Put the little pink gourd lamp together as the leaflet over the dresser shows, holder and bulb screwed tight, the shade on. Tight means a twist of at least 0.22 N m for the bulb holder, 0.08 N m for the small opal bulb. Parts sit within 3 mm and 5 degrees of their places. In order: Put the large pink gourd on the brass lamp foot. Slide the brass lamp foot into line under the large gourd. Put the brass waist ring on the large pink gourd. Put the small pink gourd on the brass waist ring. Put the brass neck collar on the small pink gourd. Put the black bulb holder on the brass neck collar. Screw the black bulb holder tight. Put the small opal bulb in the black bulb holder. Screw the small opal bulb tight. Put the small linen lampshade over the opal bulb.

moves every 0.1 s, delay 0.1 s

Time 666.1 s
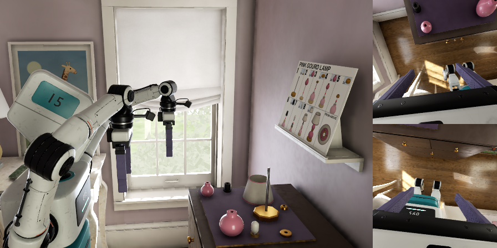C514 R448603491500600500508501400128e421558424 L476612591500600500508500400128e409571612

hold
R500498500 L500498500
R500494500e500494500 L500494500e500494500
R500489500e500488500 L500489500e500488501
R500484500e500483499 L500484500e500483501
R500480500e500480500 L500480500e500480500
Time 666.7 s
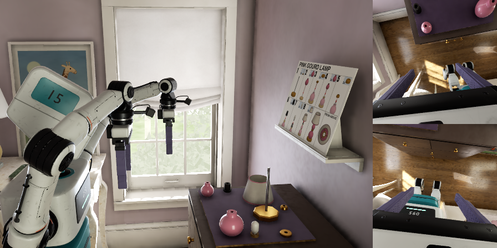C514 R448599491500600500508500400128e421555424 L476608591500600500508500400128e409568612

R500475500e500479501 L500475500e500478498
R500474500e500479502 L500474500e501478497
R500477500e500480501 L500477500e500479499
R500480500e500480500 L500480500e500480500
R500480500e500480500 L500480500e500480500
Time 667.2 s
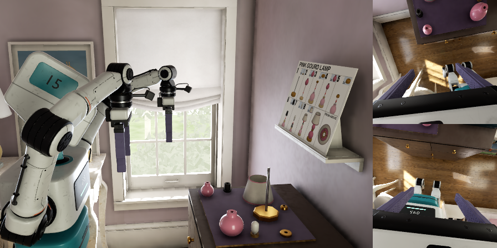C514 R448586491500600501508501400128e421544425 L476595591500600500508500400128e409557611

R500481500e500480500 L500481500e500480500
R500480500e500480500 L500480500e500480500
R500481500e500480499 L500481500e500480501
R500480500e500479500 L500480500e500480501
R500480500e500479500 L500480500e500479500
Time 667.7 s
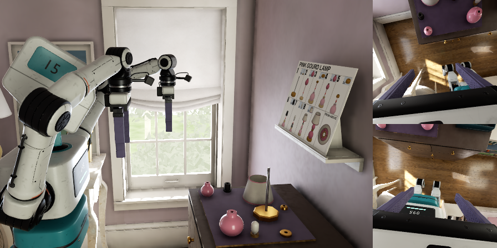C514 R448575491500600500508500400128e421533425 L476584591500600500508500400128e409546612

R500479500e500479500 L500479500e500479500
R500480500e500479500 L500479500e500479500
R500479500e500479500 L500479500e500479500
R500479500e500479500 L500479500e500479500
R500480500e500479500 L500480500e500479500
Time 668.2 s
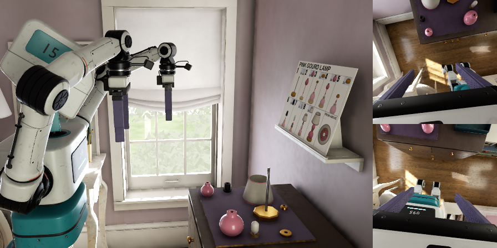C514 R448565491500600500508500400128e421522425 L476574591500600500508500400128e409534612

R500480500e500479500 L500480500e500479500
R500480500e500479500 L500480500e500479500
R500482500e500480499 L500482500e499480502
R500487500e500482498 L500488500e499484503
R500493500e500490498 L500494500e499491502
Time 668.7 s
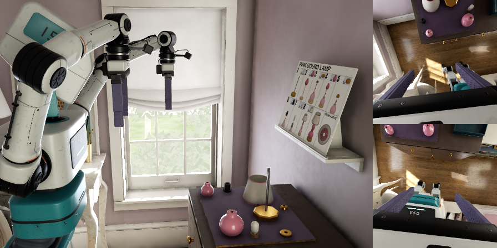C514 R448553491500600500508500400128e421510424 L476562591500600500508500400128e409523612

hold
hold
hold
hold
L500499500 B501500502
B504500510
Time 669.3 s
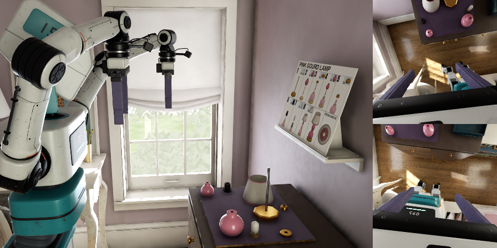C514 R448552491500600501508501400128e421508424 L476562591500600500508500400128e409521612

B510500522
B516500535
L501501502 B520501546
B524502556
R500500502 B528502563
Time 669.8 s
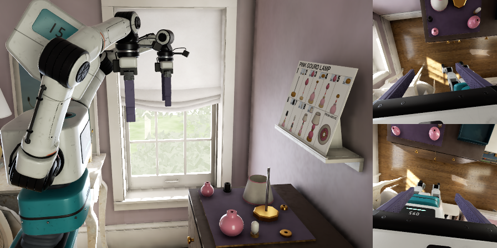C514 R455552499500600501518501402128e435508430 L473561601500600500518500402128e404521616

L499500501 B530502569
B532502574
B533502576
B533502576
B532502574
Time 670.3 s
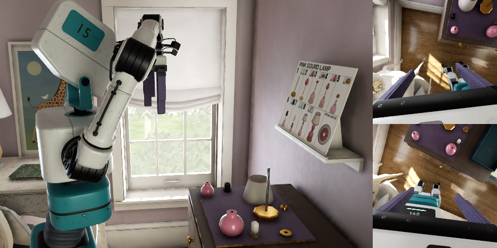C514 R470552525500600500543500410128e469508453 L460561628500600500543500410128e390521624

B530502569
B527502563
B524502555
B520501545
R500500499 B515500534
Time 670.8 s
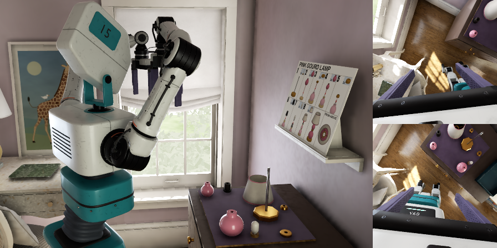C514 R477552550500600500563500422128e494508482 L443562648500600500563500422128e374521628

L501499499 B509500523
R500499498 B504500511
L500499499
hold
hold
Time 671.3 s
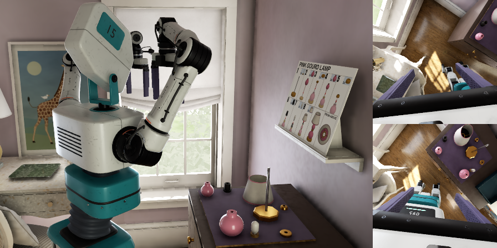C514 R478552560500600500570500429128e500508491 L435561655500600500570500429128e370521628

hold
R500500500
hold
hold
R506505497
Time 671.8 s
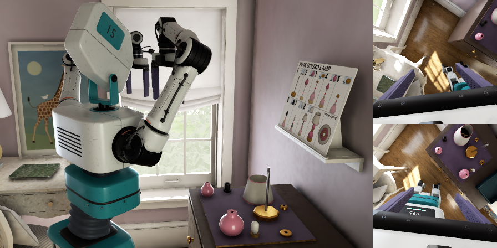C514 R478552559500600500570500428128e500508491 L435561655500600500570500428128e370521628

R512512493
R519524489500501500500
R523534486500501500460e520513480
R526540484500501500460e521516478
R527542484500501500460e522519478
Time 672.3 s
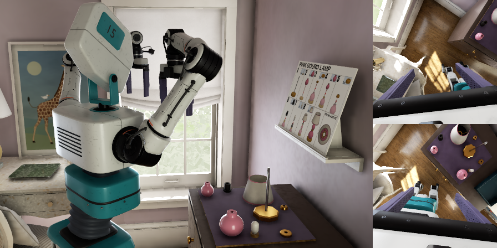C514 R485562555500600500569501428128e507512485 L435561655500600500570500429128e370521628

R527543484500502500500e522521479
R527544484500502500460
R527544484500501500469e526530483
R527544484499501499500e525532484
R527543484500502499500e518529482
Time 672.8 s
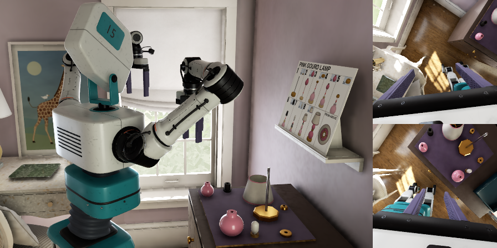C514 R502589545499600501567501426058e520525473 L435561654500600500570500429128e370521628

R527543484500502500500e514528480
R527543483500502500500e512528480
R528543483e510529481
R528543484500501499500e510534481
R528543484500502499500e509539482
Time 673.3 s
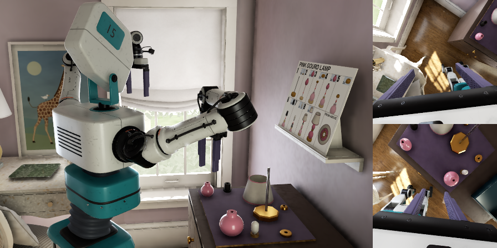C514 R516613536499600500565501424058e528541462 L435561655500600500570500429128e370520628

R529542483e507541482
R528541483500501499500e503536482
R526537485500501499500e500529484
R523532487e498522487
R518523490500501499500
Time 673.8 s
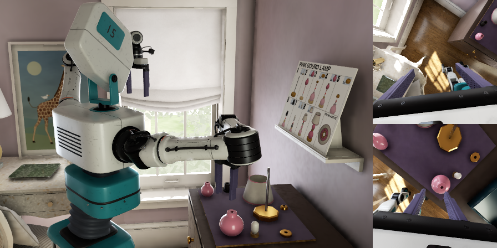C514 R531635527500600500563501422058e530561452 L435561654500600500570500429128e370521628

R512515493
R506507496
hold
R500500500
hold
R500502500
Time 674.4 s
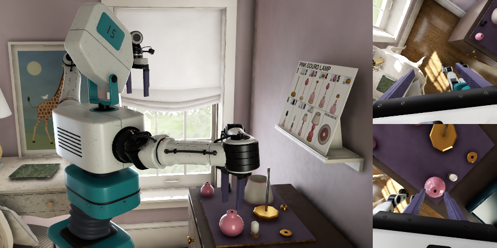C514 R535641524500600500563500422058e529566449 L435561655500600500570500429128e370521628

R500510500
R500518500
R500520500e502508502
R500516500
R500509500
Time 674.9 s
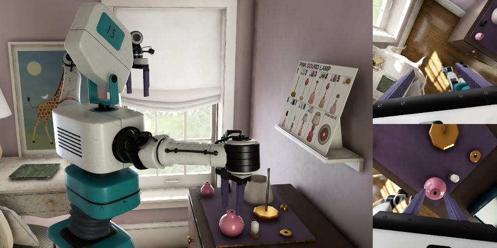C514 R535646524500600500563500422058e530568450 L435561655500600500570500429128e370521628

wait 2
R500500500
R500500500500500500460
R500500500500500500460
R500500500500500500460
hold
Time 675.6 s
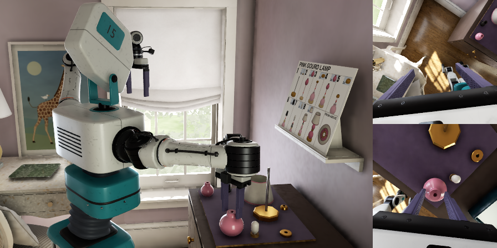C514 R535649524500600500563500422047e530568450 L435561655500600500570500429128e370521628

R500500500500500501463
hold
hold
hold
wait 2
R500490501500501500500
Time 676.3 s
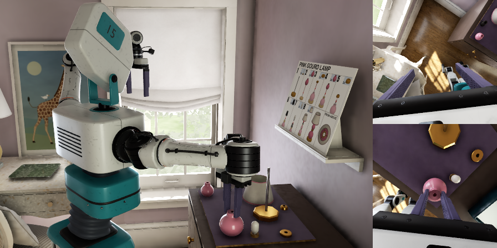C514 R536649524500600500563500422037e530568450 L435561655500600500570500429128e370521628

R500479501500502500500
R503467503500503500500
R507458505500505500500
R511454509500506500500
R515454512500507499500
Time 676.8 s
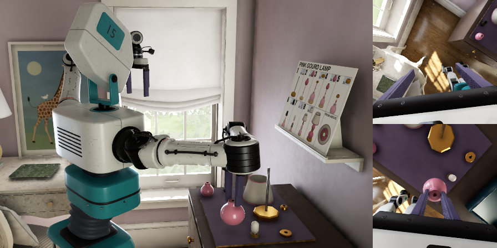C514 R536639525500600500560500420037e530566450 L435561654500600500570500429128e370521628

R518456515500508499500e504478518
R521458518500508500500
R524460520500508500500
R526462521500509499500
R528465523500509499500
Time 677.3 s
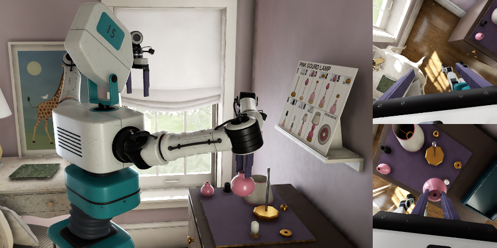C514 R548613533499600500546500411037e533555461 L435561655500600500570500429128e370521628

R529468524500508499500
R532472526500507499500
R533475526501507499500e499484538
R530482525501506499500e498487538
R527490522500505499500e497493535
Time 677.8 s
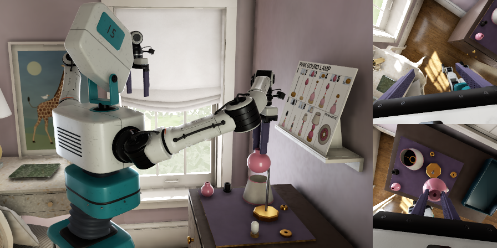C514 R564596546499600500532500405037e534546480 L435561655500600500570500429128e370521628

R521498516500503499500
R515503510
R508503505500501499500
R502500501500501499500
hold
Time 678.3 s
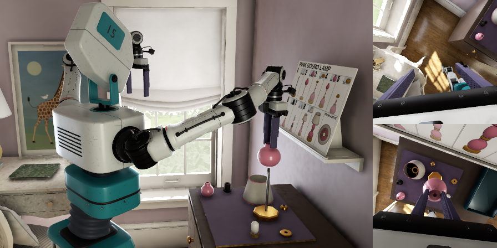C514 R574595554499600500527500404037e534545494 L435561655500600500570500429128e370521628

hold
hold
hold
R500505499
R501510499
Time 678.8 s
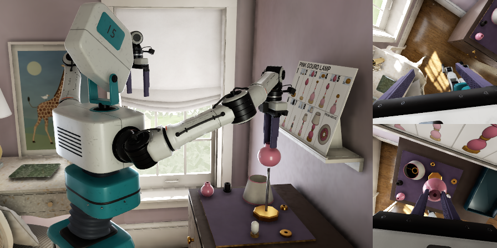C514 R574595554500600500527500404037e534545493 L435561655500600500570500429128e370521628

R501512499
R500512500
R500517500
R500525500
R500534500
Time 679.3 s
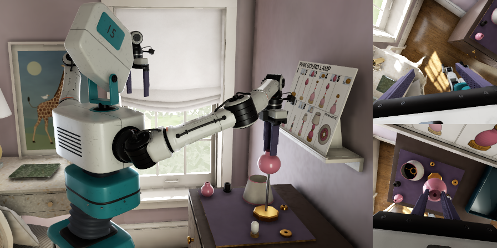C514 R574603554500600500527500404037e535548491 L435561655500600500570500429128e370521628

R500539500
R500541500
R500541500e504513497
R500541500
R500540500
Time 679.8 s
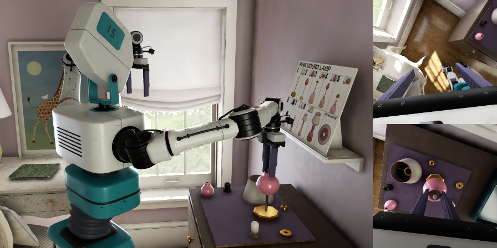C514 R574626554500600500527500404037e538556488 L435561654500600500570500428128e370521628

R500536500
R500531500
R500523500
R500515500
R500506500
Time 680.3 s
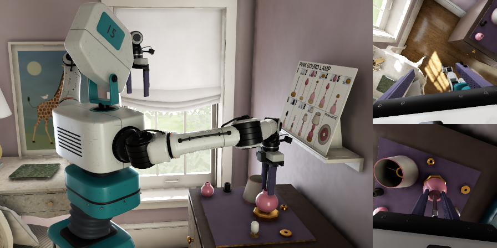C514 R574643554500600500527500404037e539563488 L435561655500600500570500429128e370521628

R500501500
hold
hold
R500501500500500500521
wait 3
R500500500
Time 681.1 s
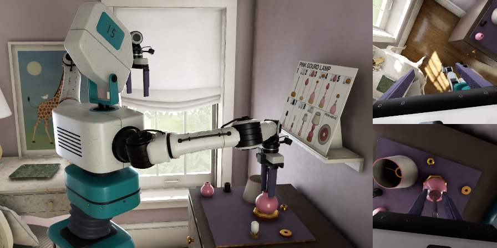C514 R574644554500600500527500404057e540564488 L435561655500600500570500429128e370521628

hold
hold
hold
R500493500
R500485500
R500479500
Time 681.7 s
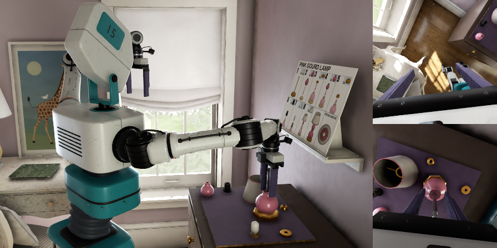C514 R575642554500600500527500404058e539564488 L435561655500600500570500429128e370521628

R500478500
R500481500
R500487500
R500493500
hold
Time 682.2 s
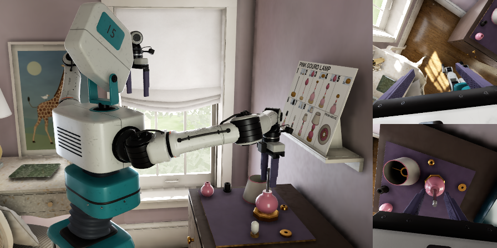C514 R575633554500600500527500404058e539560488 L435561655500600500570500429128e370521628

hold
R500501500500500500460
R500501500500500500460
R500500500500500500460
hold
R500500500500500500460
hold
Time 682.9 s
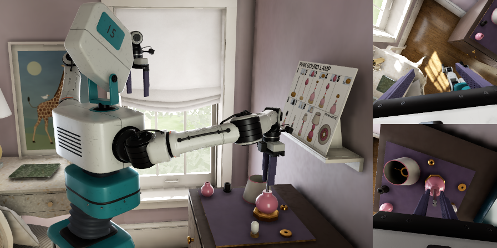C514 R575633554500600500527500404031e539560488 L435561655500600500570500429128e370521628

hold
hold
hold
hold
R500498500e499495501
R500496500
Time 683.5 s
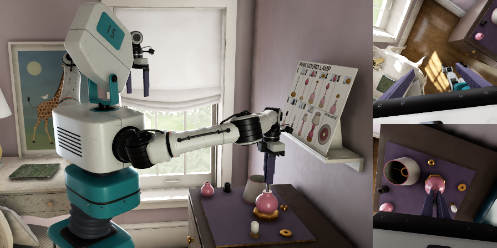C514 R575632554500600500527500404010e539560488 L435561655500600500570500429128e370521628

R500493500
R499490500
R495488498
R490487497
R486489495
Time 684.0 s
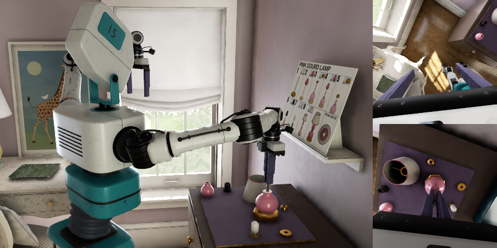C514 R574632553500600499527499404010e538558487 L436561655500600500570500429128e370521628

R485488493
R486490494
R488494495
R492499497
R497501499
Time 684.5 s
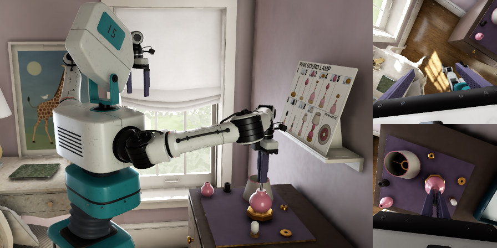C514 R567630550500600500527500404010e538557481 L436561655500600500570500429128e370520628

R499502500
R500501500
hold
hold
hold
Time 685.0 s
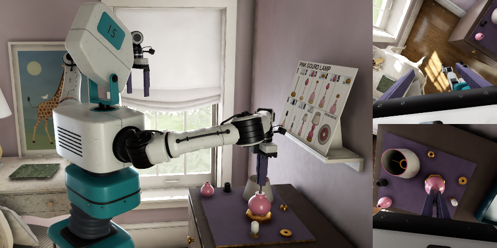C514 R567632550500600500527500404010e538559480 L435561655500600500570500429128e370520628

R499500500500500500540
R499500500500500500540
R499500500500500500540
R499500500500500500540
R499501499499500500531
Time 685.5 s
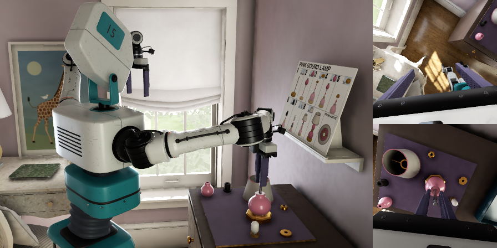C514 R566632550500600501527500404038e538558481 L435561655500600500570500429128e370520628

hold
hold
R500501499
hold
hold
hold
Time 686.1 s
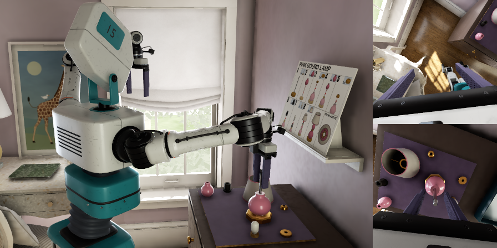C514 R566632550500600500527500404058e538559481 L435561655500600500570500429128e370521628

R500491500
R500479500
R500467500
R500462499
R501463498500503500500e495484501
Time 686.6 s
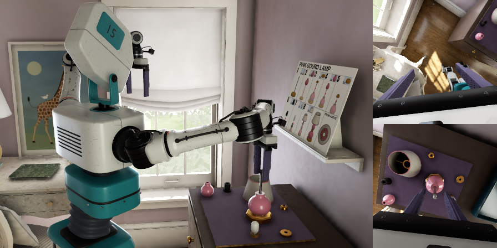C514 R566622550500600500527500404058e538556480 L435561655500600500570500429128e370521628

R503468495500506500500
R508477488500509500500
R512487480500511500504
R515500476500514500500
R516511475500516501500
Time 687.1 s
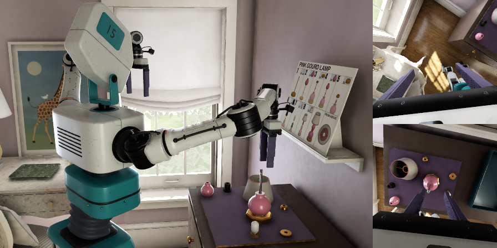C514 R569609545500600500515500401058e536551478 L435561655500600500570500428128e370521628

R515518477500517500500
R513522480499517500500
R510524484499517500500
R509525486500517500500
R508526487500517500500
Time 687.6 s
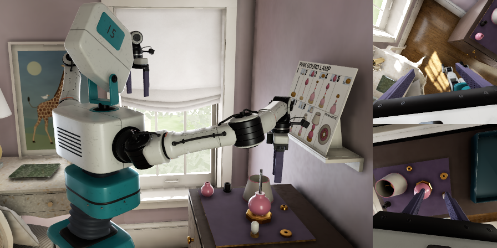C514 R577620532500600500480500402062e536556470 L435561655500600500570500429128e370521628

R507526489500517500500e500507493
R506526490500517499500e500506494
R506527490500517499500e500507494
R506528491500516500500
R506529491501517500500
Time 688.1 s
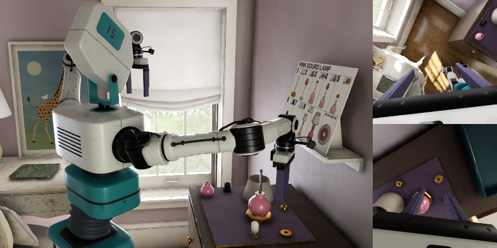C514 R580635526500600500449500414062e536561466 L435561655500600500570500429128e370521628

R506531491500517500500
R506533491500516500500
R505532493500515500500
R504531493500513499500
R504525495500510499500
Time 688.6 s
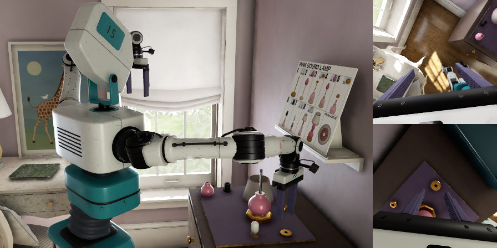C514 R583652521499600500426499433062e537566466 L435561655500600500570500429128e370521628

R503519496500507500500
R501510498
hold
hold
hold
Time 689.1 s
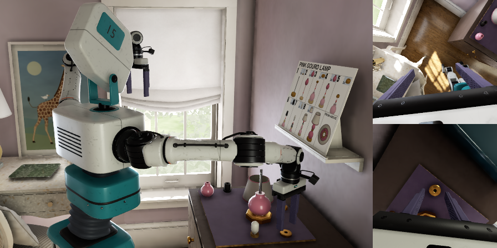C514 R584659520500600500420500440062e537569466 L435561655500600500570500429128e370521628

hold
R501509499
R501518499
R500520499
R500515500
R500508500
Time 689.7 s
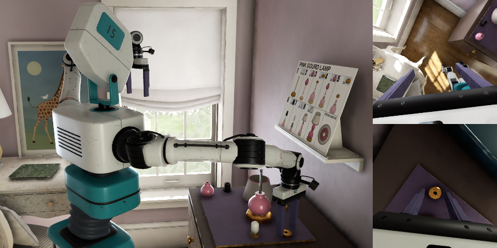C514 R585665520500600500420500440062e538571468 L435561655500600500570500429128e370521628

hold
hold
R500500500500501500460
R500500500500501500460
R500500500500500500460
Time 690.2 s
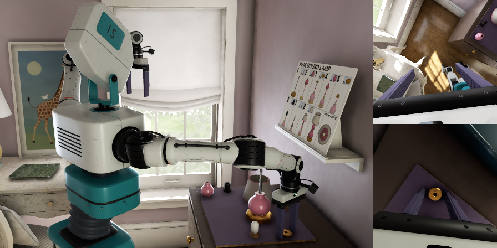C514 R585667520500600500420500440062e538572468 L435561655500600500570500429128e370521628

hold
R500500499500500500460
R500500500500500500490
R500500500500500500490
R500500500500500500490
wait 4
R499490501e499494498
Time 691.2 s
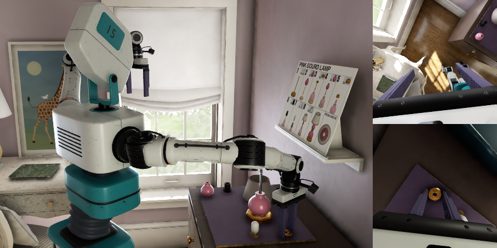C514 R585667520500600500420500440042e538572468 L435561655500600500570500429128e370521628

R498477503e498489496
R496464507e498487496
R493456511500500500500e497484496
R491451514
R490451515
